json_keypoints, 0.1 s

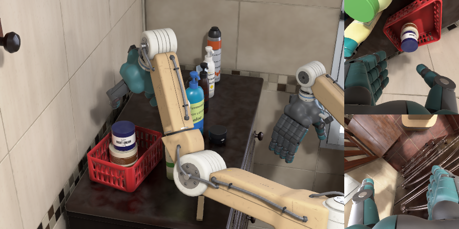R 661 -241 1107, 0 0 -100, 0 100 0, 156, tips 0 -96 181, 43 93 184, 14 93 184, -14 93 184, -43 93 184. L 755 353 1430, 58 0 -82, -10 99 -6, 83, tips 0 57 180, 43 -53 184, 14 -53 184, -14 -53 184, -43 -53 184. Camera -508 980 2237, 73 -44 -53, -52 -86 -1
{"right": {"points": [661.5, -241.0, 1227.1, 661.3, -329.6, 1107.4, 661.3, -153.2, 1106.7], "thumb": [0.0, -95.8, 180.6], "index": [42.7, 92.9, 183.7], "middle": [14.2, 92.9, 183.7], "ring": [-14.2, 92.9, 183.7], "little": [-42.7, 92.9, 183.7]}, "left": {"points": [686.3, 352.9, 1528.5, 750.5, 404.8, 1427.2, 760.4, 302.1, 1433.6], "thumb": [0.0, 56.5, 180.1], "index": [42.7, -52.6, 183.6], "middle": [14.2, -52.6, 183.6], "ring": [-14.2, -52.6, 183.7], "little": [-42.7, -52.6, 183.6]}}

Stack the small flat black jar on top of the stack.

{"right": {"points": [661.5, -241.1, 1227.2, 661.2, -329.5, 1107.3, 661.2, -153.1, 1107.1]}, "left": {"points": [683.0, 321.7, 1564.4, 751.5, 372.6, 1465.6, 764.5, 270.8, 1475.9], "thumb": [0.0, 55.9, 180.1], "index": [42.7, -52.9, 183.6], "middle": [14.2, -52.9, 183.6], "ring": [-14.2, -53.9, 183.7], "little": [-42.7, -52.9, 183.6]}}
